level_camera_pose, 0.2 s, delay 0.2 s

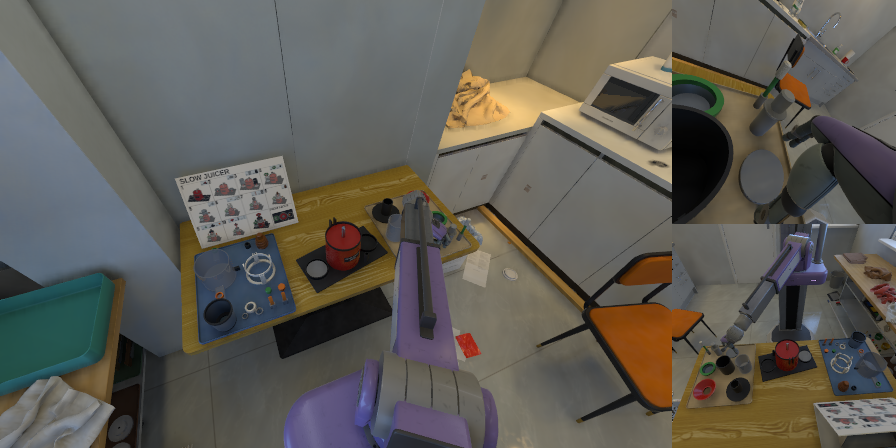R 387 884 682, -1 100 -1, 95 0 -30, 91, tips 15 -6 122, 24 100 120, 6 101 123, -9 32 79, -18 32 70. Base. Head -20 49. Camera 1672, 0 75 66, 100 0 0
R597721421499600499595500470091t500500500i500500500m500500500r500500500l500500500 B500500500 E500500

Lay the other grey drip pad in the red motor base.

R598726422500600500595500470091r501500498l500501500
